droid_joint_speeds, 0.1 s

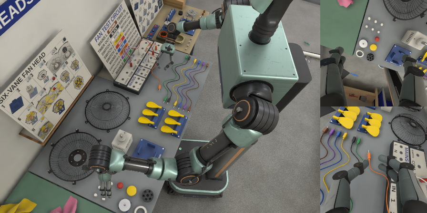R joints -17 45 72 103 -69 -37, 338 -390 926, 22 70 -68, 97 -10 21, 20, tips 0 -19 145, 12 18 146, -12 18 146. L joints 25 17 88 16 -114 89, 529 340 1080, 0 0 -100, 0 -100 0, 126, tips 0 75 145, 12 -74 147, -12 -74 147. Torso joints 930. Base. Camera 355 581 2070, -1 -51 -86, -100 -5 5

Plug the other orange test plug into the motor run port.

[0.69, -0.54, -0.88, -0.74, -0.51, -1.01, 0.84, 0.000, 0.000, 0.000, 0.000, 0.000, 0.000, 0.000, 0.000, 0.000, -0.01, 0.00, 0.03, 0.01, -0.01, 0.01, 0.00, 0.000, 0.000, 0.000, 0.000, 0.000, 0.000, 0.000, 0.000, 0.000, 0.000, 0.000, 0.000, 0.00]
